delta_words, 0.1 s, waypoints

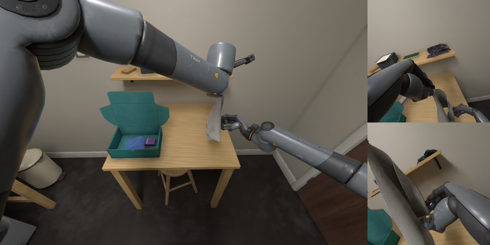R 191 479 524, -90 34 27, 25 -10 96, 31, tips 17 23 124, 26 71 125, 6 71 124, -15 70 121. L 145 282 534, 30 93 22, 26 14 -95, 0, tips 14 -43 123, 24 -50 125, 6 -49 126, -13 -47 121. Base. Head 0 42. Camera 1450, 0 67 74, 100 0 0

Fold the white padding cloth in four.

R right 1 open 1t500500500i500500500m500500500r500500500 L down 1 away 1t506472487i498519491m500511494r499500500 B500500500 E499500
